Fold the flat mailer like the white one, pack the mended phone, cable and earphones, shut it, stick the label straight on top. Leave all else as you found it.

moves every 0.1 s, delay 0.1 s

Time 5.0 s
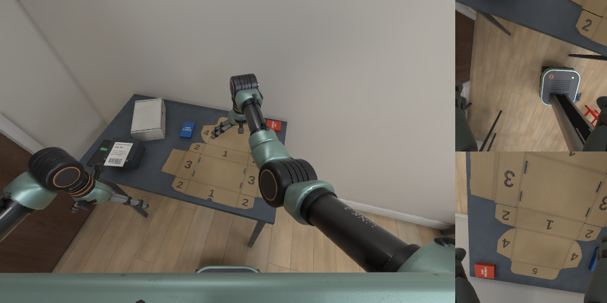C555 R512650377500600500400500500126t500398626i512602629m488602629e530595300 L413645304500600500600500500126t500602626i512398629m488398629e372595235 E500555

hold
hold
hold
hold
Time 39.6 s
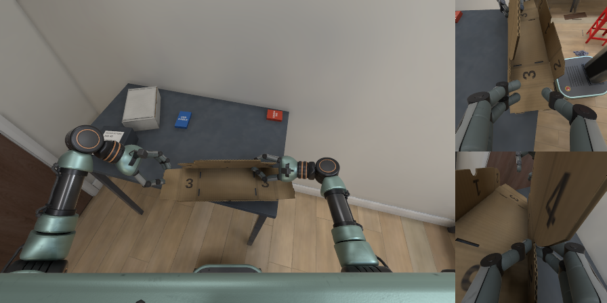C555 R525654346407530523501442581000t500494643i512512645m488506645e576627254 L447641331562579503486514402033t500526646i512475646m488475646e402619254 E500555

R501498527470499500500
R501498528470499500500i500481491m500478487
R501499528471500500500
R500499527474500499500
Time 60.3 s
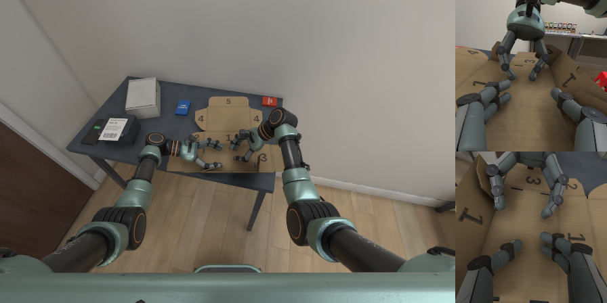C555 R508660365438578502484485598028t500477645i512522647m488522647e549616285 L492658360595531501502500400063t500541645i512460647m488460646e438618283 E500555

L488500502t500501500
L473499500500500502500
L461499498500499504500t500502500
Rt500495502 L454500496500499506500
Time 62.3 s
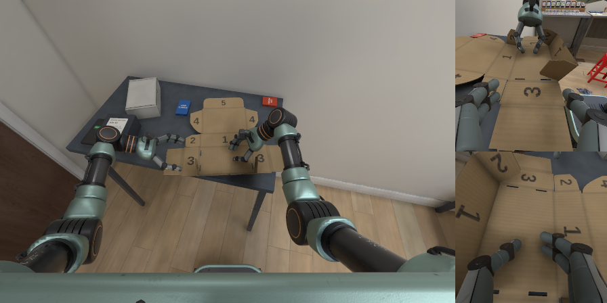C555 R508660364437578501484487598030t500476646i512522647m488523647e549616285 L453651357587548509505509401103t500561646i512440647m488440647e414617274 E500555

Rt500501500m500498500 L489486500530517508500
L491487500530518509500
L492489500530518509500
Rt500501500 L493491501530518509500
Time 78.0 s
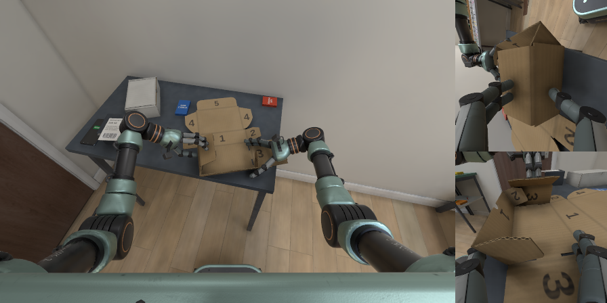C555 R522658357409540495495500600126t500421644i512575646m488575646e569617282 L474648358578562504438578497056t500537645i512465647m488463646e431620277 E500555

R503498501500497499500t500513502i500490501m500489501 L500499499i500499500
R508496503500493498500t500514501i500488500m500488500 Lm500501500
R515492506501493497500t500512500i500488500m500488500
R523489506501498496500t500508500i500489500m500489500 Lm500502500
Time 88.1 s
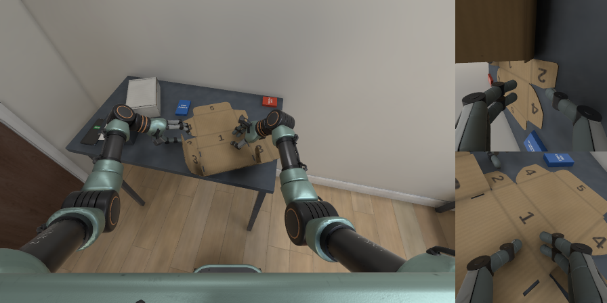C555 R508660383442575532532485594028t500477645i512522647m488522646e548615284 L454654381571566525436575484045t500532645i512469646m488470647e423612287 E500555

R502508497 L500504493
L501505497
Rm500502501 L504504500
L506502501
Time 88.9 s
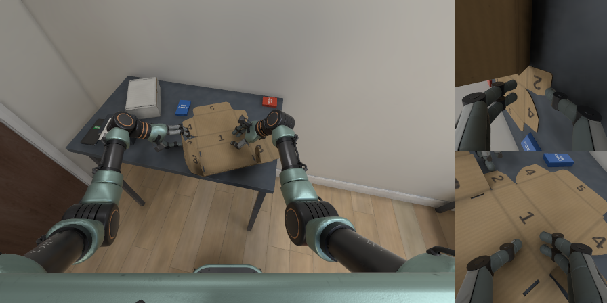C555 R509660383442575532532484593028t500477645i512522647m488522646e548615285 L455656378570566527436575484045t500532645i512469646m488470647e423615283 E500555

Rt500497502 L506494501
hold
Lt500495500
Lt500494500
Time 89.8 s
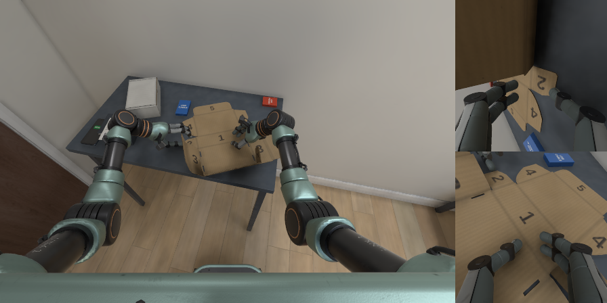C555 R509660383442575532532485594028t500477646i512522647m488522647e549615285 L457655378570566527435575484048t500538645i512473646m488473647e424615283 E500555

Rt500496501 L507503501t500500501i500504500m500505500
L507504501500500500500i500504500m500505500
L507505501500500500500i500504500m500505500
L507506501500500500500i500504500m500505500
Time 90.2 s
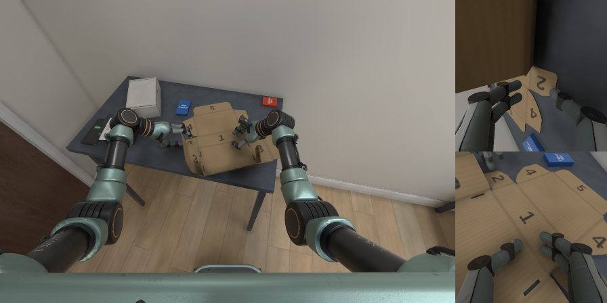C555 R509660383442575532532484593027t500477645i512522647m488522647e549615285 L457655379567569527433572483043t500538645i512477646m488479647e425615284 E500555

L507507501499500500500t500501500i500504500m500505500
Rt500495501 L506507500499500500500i500504500m500505500
Rm500501500 Li500504500m500505500
L505506500500501499500i500504500m500505500
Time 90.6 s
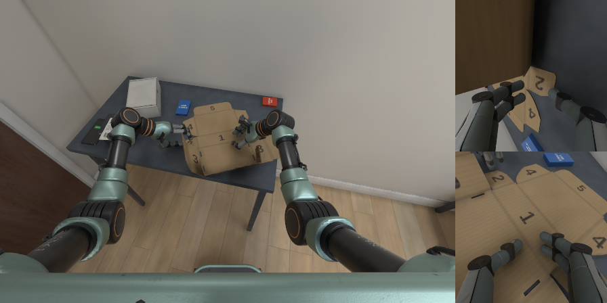C555 R509660383442575533532484593027t500477645i512522647m488523647e549615285 L457656379565571526431570482035t500536644i512482646m488484647e426615285 E500555

R501506497t500495502 Li500504500m500505500
R501501497 Li500504500m500505500
R501499497 Li500504500m500505500
R501497498 L505505501i500504501m500505500
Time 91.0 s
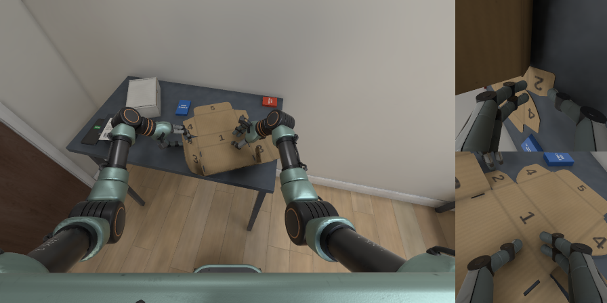C555 R509660383442575532532485594028t500477645i512522647m488523647e548616285 L457656379565572526430570482029t500534644i512486646m488490647e426615285 E500555

R500496498m500499500 L505504501500502498500i500504501m500504500
R500495498t500498500 L505503502500503499500i500505500m500503500
R500495499t500503499 L505503503500504499500i500506500
R501495500 L505503506500506499500t500497501i500504498m500503498
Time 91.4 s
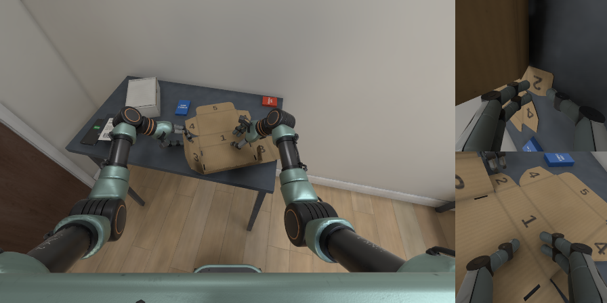C555 R509658382442575532532485594032t500473647i512522647m488523647e548616284 L458656379566571524431570484022t500533644i512491647m488495647e427614286 E500555

R501496500500498500500t500504499 L506503507500507499500t500495501i500504498m500505498
R501497500500497500500 L506502508501507500500t500495500i500504498m500505498
R501498500500496500500 L506501507501507500500t500495500i500504499m500504499
R501499500500495500500 L506499506500507500500t500495500i500505499m500503499
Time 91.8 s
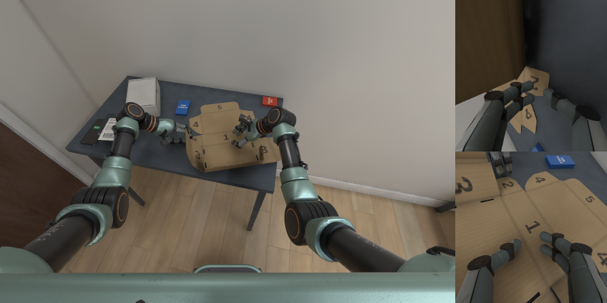C555 R509657381442575530530485594028t500476646i512522647m488522647e548615284 L460657381568571518430570490012t500527644i512496645m488499645e428609291 E500555

R500500499500494500500 L505498505500506500500t500495499i500505498
R500499500500495500500 L504498505500505500500t500495499i500505499m500502499
R500499500500495500500 L504499503500504500500t500495499i500504499m500502499
R500499500500496500500 L503498502500503500500t500495499i500503499m500502499
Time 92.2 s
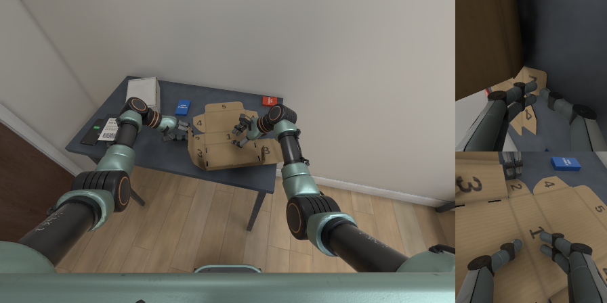C555 R509657382440576526523485596028t500477646i512522647m488522647e549614287 L462657384570571512429571496002t500521643i512502644m488502644e430603298 E500555

R501502499500497500500 L502499500501502500500t500500502i500493503m500493503
R501506498 Lt500500502
R500509498 L501499498t500500502
R500509499 Lt500497501
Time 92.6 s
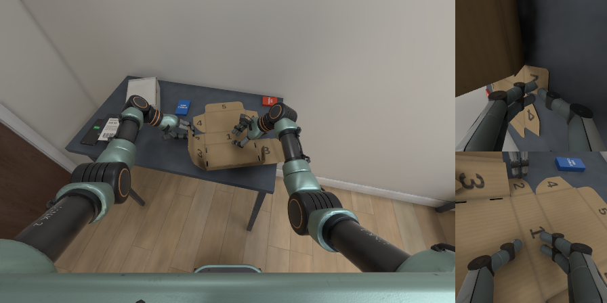C555 R509658382439576523518485597028t500477646i512522647m488522647e550612288 L463657385570570510429571499003t500519645i512499646m488499646e430600301 E500555

R500508499 Lt500496500
R501509499 Lt500496500
R501509499 Lt500495500
hold
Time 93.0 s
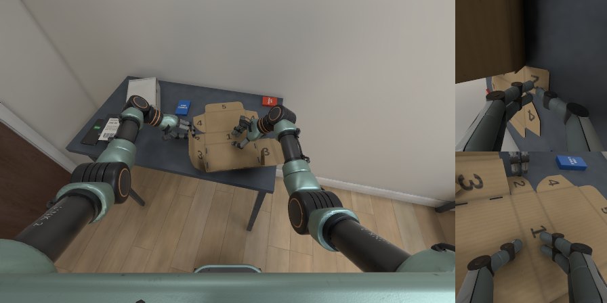C555 R509660383438575523518485597027t500477645i512522647m488522646e550612290 L463657385570570511429571499001t500515645i512496647m488496647e430600302 E500555

Lt500496500
Lt500495500
Lt500498500i500497500m500497500
L502494499497498499500t500508500i500487500m500487500
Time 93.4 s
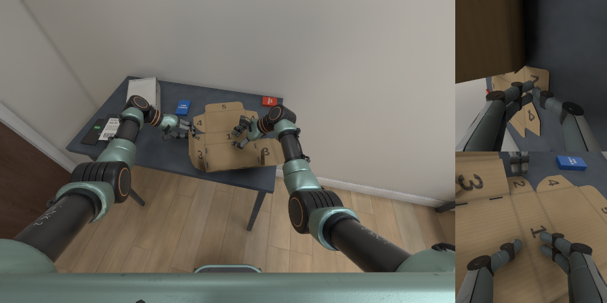C555 R509660383438575523518485597028t500477645i512522647m488522646e550612290 L463657386570570511429571499000t500509645i512496647m488496647e430600302 E500555

Rt500499501m500500501 L504485499494494498500t500517500i500479500m500480500
L504481500494493498500t500524500i500474500m500476500
L502483500497496498500t500526500i500472500m500473500
L500488500500499497500t500527500i500472500m500471500
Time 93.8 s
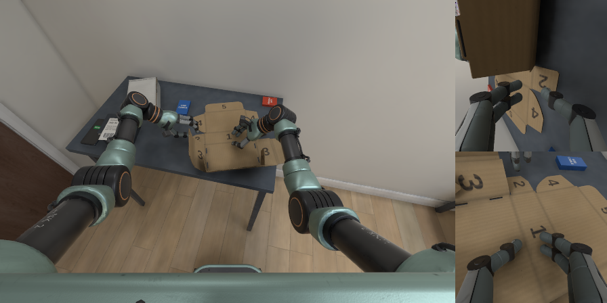C555 R509660383438575523518485597028t500477645i512522647m488522646e550612290 L464651386571570511431572489037t500529646i512474647m488475647e430601301 E500555

L500491499501500497500t500527500i500472500m500471500
R500510498500500499500 L502493498500500497500t500521500i500479500m500478500
L503496498500500498500m500487499
Rm500501501 L503499499500500498500
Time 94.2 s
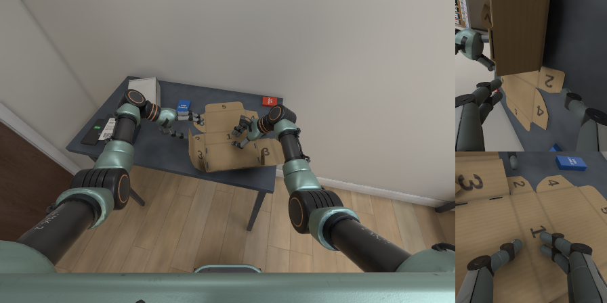C555 R509660383438575523518485597028t500477645i512522647m488522647e550612290 L464648385574567512434575490099t500559646i512443647m488443647e430603300 E500555

L503502499
L503504500
L502506500
L502505500
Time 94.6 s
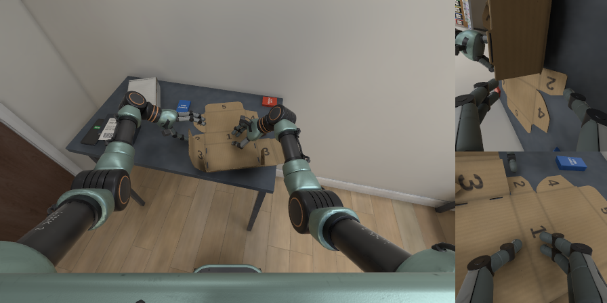C555 R509660383438575524518485597028t500477645i512522647m488522647e550612290 L466649385575566512435576490105t500562646i512440647m488439647e430603299 E500555

L502503500
Rt500500501 L504502501
L506502501
L508501501
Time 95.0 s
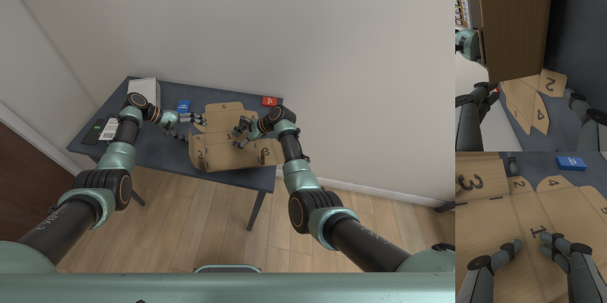C555 R509660383438575524518485597027t500477645i512522647m488522647e550612290 L467650385574566512435575490104t500561646i512440647m488439647e430603300 E500555

L509500501
L507498501
L505496501t500499499
Rt500499500 L502493501t500498500
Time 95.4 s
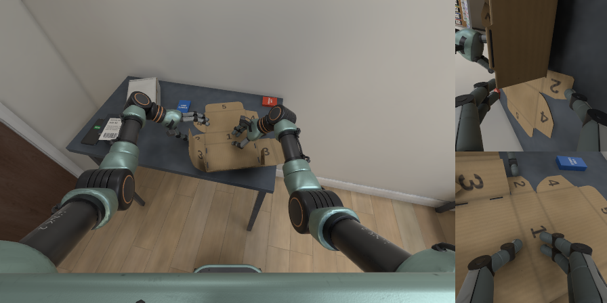C555 R509660383438575523518485597027t500477646i512522647m488522647e550612290 L469649385574566512435575490107t500564645i512440647m488439647e432603300 E500555

L500490500500500498500t500497500
L500488500501500497500t500496501
L502487500501500496500t500496501
L503487501
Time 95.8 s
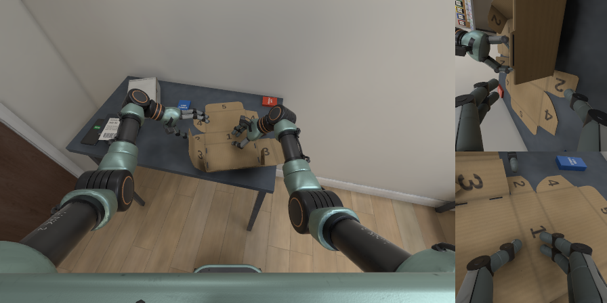C555 R509660383438575524518485597028t500477645i512522647m488522647e550612290 L469645385576564512437577490105t500562645i512440647m488439647e432604299 E500555

Rm500502501 L505487501500500497500t500500501
L507487501t500501500
Rt500500501 L508488501500500497500
L509491501
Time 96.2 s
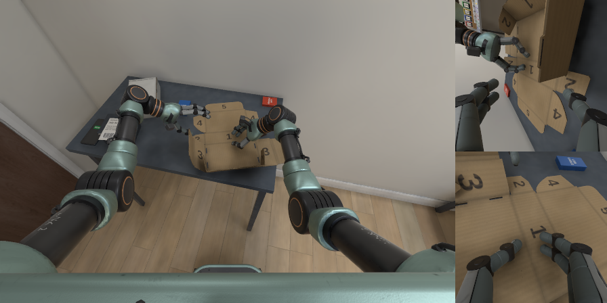C555 R509660383438575524518484597028t500477645i512522647m488522646e550612290 L472640385578561512439579490104t500561646i512440647m488439647e432604299 E500555

L509493501500500498500
R501509499 L509495501501500498500
Rt500499501 L509496502501500498500
L508497501500500498500
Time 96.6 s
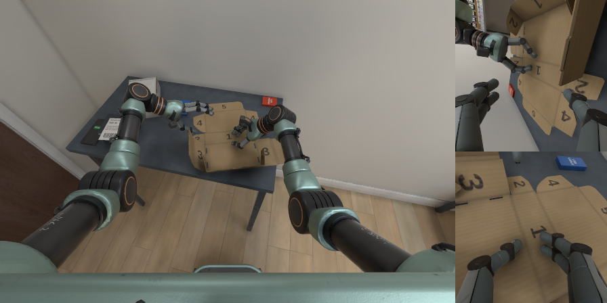C555 R509660383438575523518485597028t500477645i512522647m488522647e550612290 L475637386580559513442581491105t500562646i512440647m488439647e433604299 E500555

L507496501500500498500
L505498501
hold
hold
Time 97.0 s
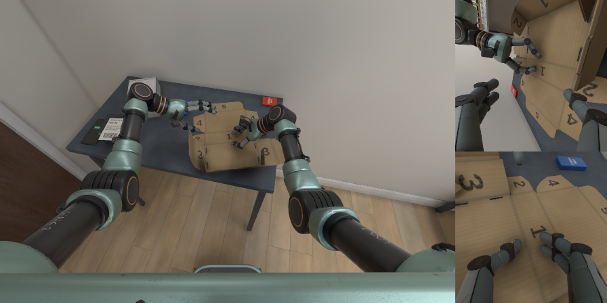C555 R509660383438575523518485597028t500477645i512522647m488522647e550612290 L478636386581557513444582491105t500562646i512440647m488439647e434604299 E500555

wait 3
L499500500
hold
Rm500502501
hold
hold
L491505500499498502500
L481512499499495504500
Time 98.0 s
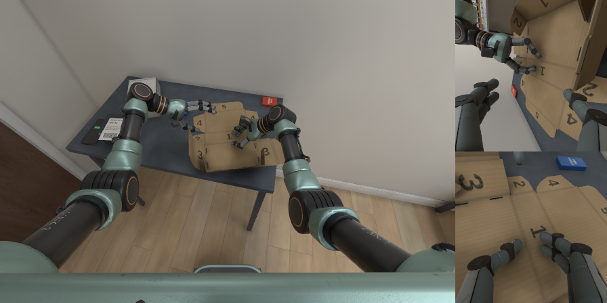C555 R509660383438575523518485597028t500477645i512522647m488522647e550612290 L477636386581557513444582491105t500562646i512440647m488439647e434604299 E500555

L474517498499493505500
L474520498499493506500
L480521499499495505500
L489521500499498504500
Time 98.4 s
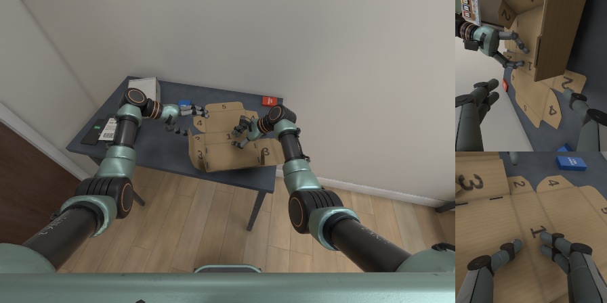C555 R509660383438575523518485597028t500477645i512522647m488522647e550612290 L468642385576563519439578485105t500562646i512440647m488439647e430607296 E500555

L496518499
L500512500
Rm500503501 L502508500
L503504501
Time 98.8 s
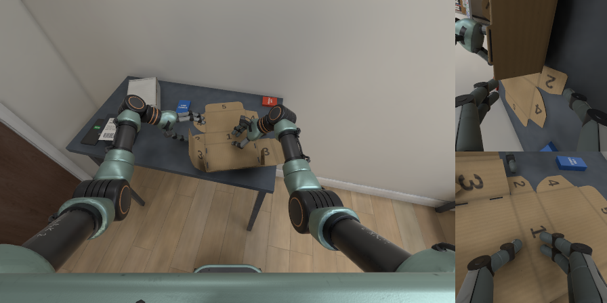C555 R509660383438575523518485597028t500477645i512522647m488522647e550612290 L465650385573565519437576483105t500562646i512440647m488439647e430607295 E500555

L504503501
L505503501
L506502500
Rm500502501 L507502500t500502500
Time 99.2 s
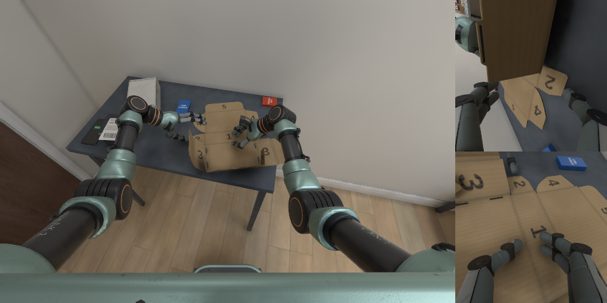C555 R509660383438575523518485597027t500477645i512522647m488522647e550612290 L466650386573566519436575483103t500560646i512440647m488439647e430607296 E500555

Rt500498501 L508501501
L508500501
L506498500t500502500
L505495500t500501500
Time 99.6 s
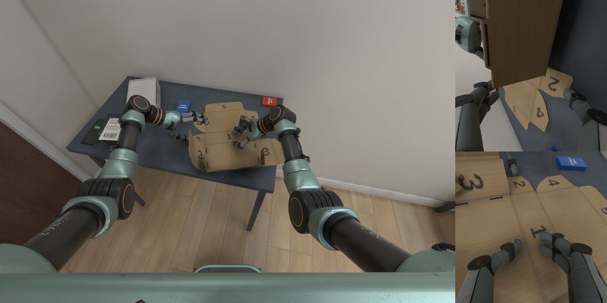C555 R509660383438575523518485597027t500477645i512522647m488522647e550612290 L468650386572566519436575483105t500562645i512440647m488439647e432607296 E500555

L502492500500500498500
L500489500500500497500t500498500
L501487499501500497500
L502487500501500497500t500496501
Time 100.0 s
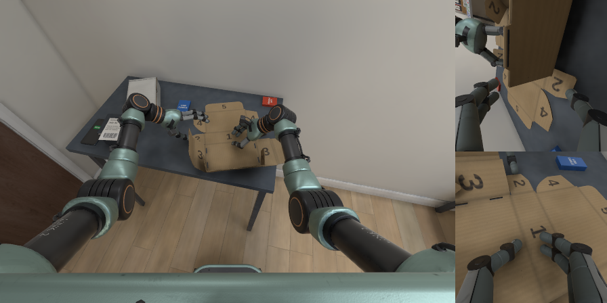C555 R509660383438575523518485597028t500477645i512522647m488522647e550612290 L469648386573565519437576483108t500565645i512440647m488439647e432607295 E500555

L502492500
Lt500499500
Rm500503501
hold
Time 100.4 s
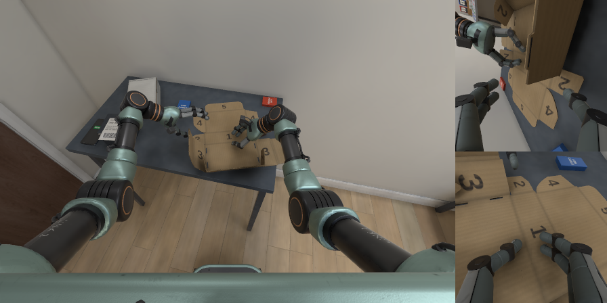C555 R509660383438575523518485597028t500477645i512522647m488522647e550612290 L469644386575563520439578484104t500561645i512440647m488439647e431608295 E500555

hold
R501503498 L498500501500499499500
R502496499498502500500 L496500502
R507488501491508502500 L493501502501499497500
R513481502484515505500t500499500 L491500502502498496500
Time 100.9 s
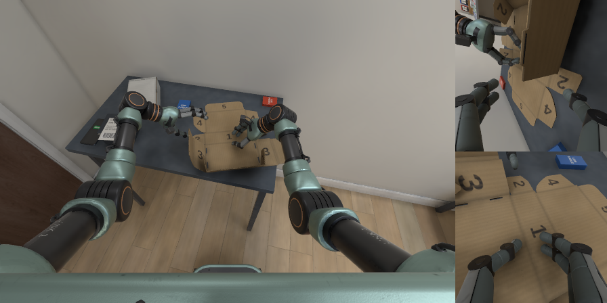C555 R509659382438575522520488597029t500476646i512522647m488524647e550612289 L468644386576562520440579483104t500561645i512440647m488439647e431608294 E500555

R518480503478520507500t500501500m500499500 L489501500502497496500
R520482503474523508500t500501499m500498499 L489500501501497496500
R522482505472525509500 L489501502501498495500
R521484505472525509500 L490501503502498495500
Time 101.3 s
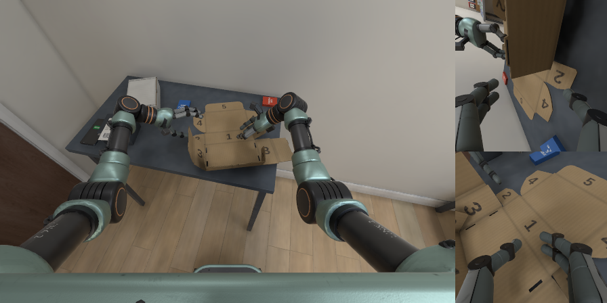C555 R516651384436576516547521586029t500477646i512522647m488523647e555609294 L464644387579556524446583483104t500561645i512440647m488439647e427608293 E500555

R524484505472527509500 L489503502502498495500
R525485503473527508500 L490504501502497496500
R529486503475528508500 L491504501501498496500
R533488503476528507500 L492505500501498497500
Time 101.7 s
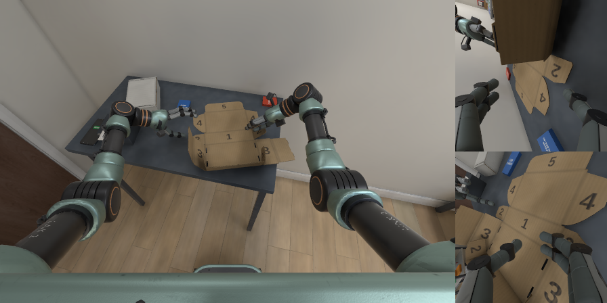C555 R526645386433573512568555548028t500477645i512522647m488522646e562604298 L460646388581551528452586484104t500561645i512440647m488439647e424607293 E500555

R537491502479528507500 L493503501501498497500
R535496501486524507500 L496503500501499498500
R531507498501514507500
R525516496513505505500
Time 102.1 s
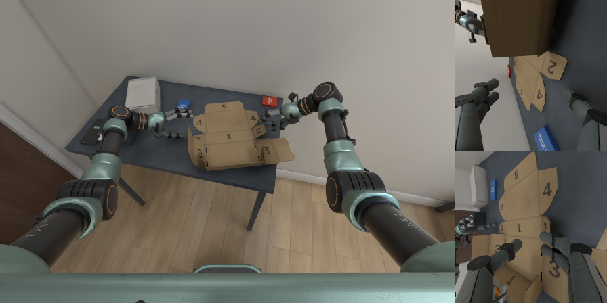C555 R540643387431570519572569507028t500477645i512522647m488522646e571604297 L457648389583547530456588484104t500561645i512440647m488439647e422606293 E500555

R513519497513500502500
R501513500507500501500
R495506501
L499500499
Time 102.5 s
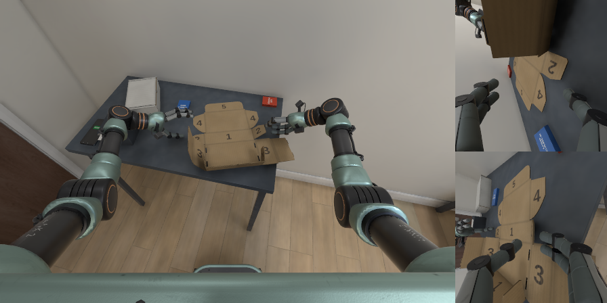C555 R544649387429563530569570516028t500477645i512522647m488522646e576609291 L457648389583547530456588484104t500561645i512440647m488439647e422606294 E500555

hold
R501499499
hold
hold
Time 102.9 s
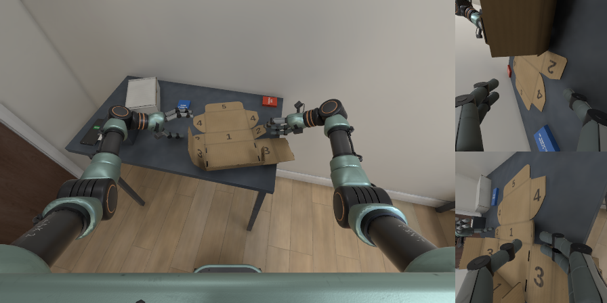C555 R544650387429564530569570516028t500477645i512522647m488522646e576609290 L457648389583547530456588484104t500561645i512440647m488439647e422606294 E500555

hold
hold
L501498498
L501498497
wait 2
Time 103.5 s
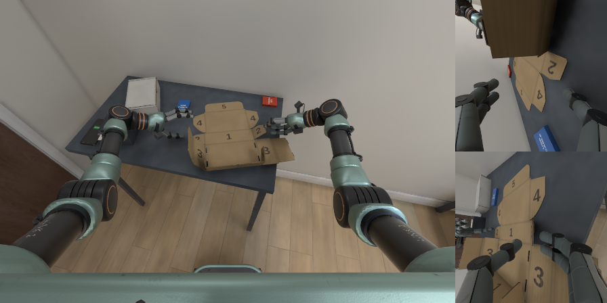C555 R544650387429564530569570516028t500477645i512522647m488522646e576609290 L457648389583547530456588484104t500561645i512440647m488439647e422606293 E500555

hold
R496503503496500500500
R491508506493500499500
R487510508492500499500
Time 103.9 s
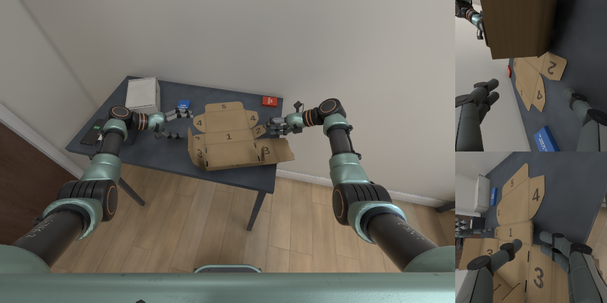C555 R543651388429565528569571513028t500477645i512522647m488522646e575608292 L457648388583547530456588484104t500561645i512440647m488439647e422606293 E500555

R486511506494500499500
R488509504
R491508501 L500498498
R495504500
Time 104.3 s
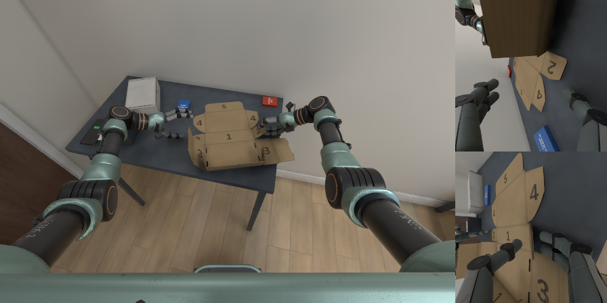C555 R538655391429567523570571508028t500477645i512522647m488522646e571602299 L457648388583547530456588484104t500561645i512440647m488439647e422606293 E500555

hold
hold
hold
Rt500505500i500495500m500495500
hold
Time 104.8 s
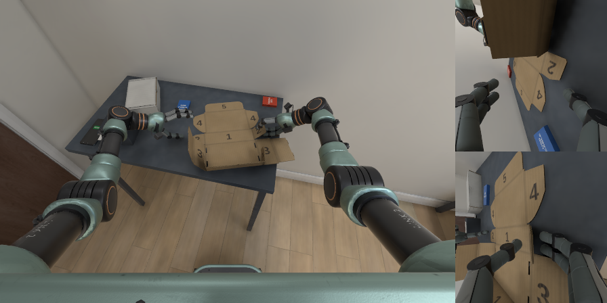C555 R537656391430567523570571509028t500477645i512522647m488522646e570601300 L457648388583547530456588484104t500561645i512440647m488439647e422606293 E500555

Rt500505500i500495500m500495500
Rt500505500i500495500m500495500
Rt500505500i500495500m500495500
Rt500505500i500495500m500495500
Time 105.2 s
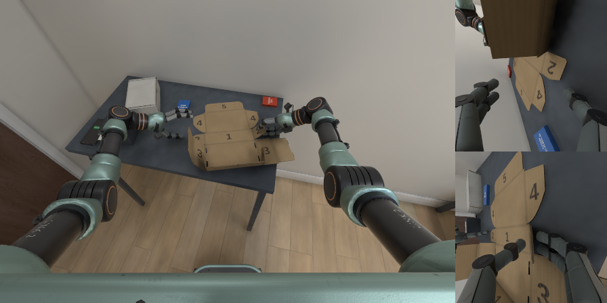C555 R537656391430567523570571509015t500484645i512515647m488516647e570602300 L457648388583547530456588484104t500561645i512440647m488439647e422606293 E500555

Rt500505500i500495500m500495500
Rt500505500i500495500m500495500
Rt500505500i500494500m500495500
Rt500505500i500494500m500495500
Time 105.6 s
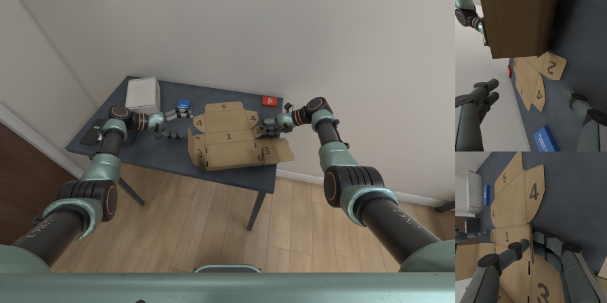C555 R537656391430567523570571509003t500490645i512510647m488510647e570602300 L457648388583547530456588484104t500561645i512440647m488439647e422606293 E500555

Rt500501500i500499500m500495500
Rt500506497i500495497m500496498
Rt500517491i500486493m500488494
Rt500527483i500479488m500481489
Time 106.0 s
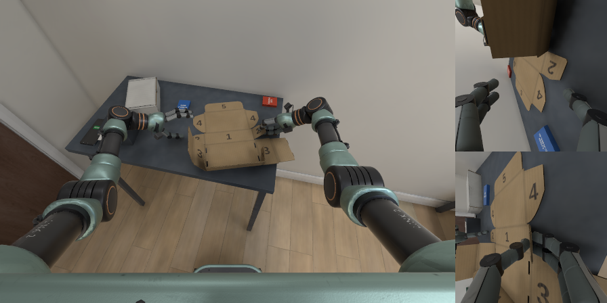C555 R537656391430567523570571508000t500491645i512507647m488507647e570602300 L457648388583547530456588484104t500561645i512440647m488439647e422606293 E500555

Rt500528482i500478488m500479488
Ri500477488m500479488
hold
hold
hold
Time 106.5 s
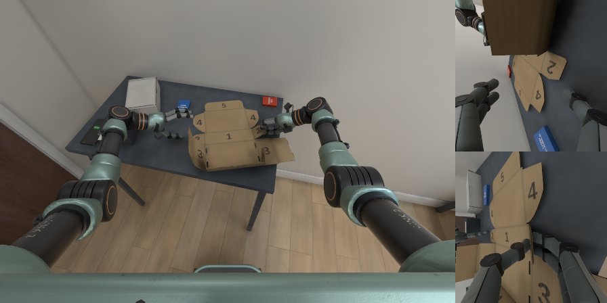C555 R537656391430567523570571509000t500493644i512506646m488507646e570602300 L457648388583547530456588484104t500561645i512440647m488439647e422606293 E500555

hold
R500498498501500500500
R500498496504500500500
R500497494507500501500
R500497492510501502500
R500496491512502502500
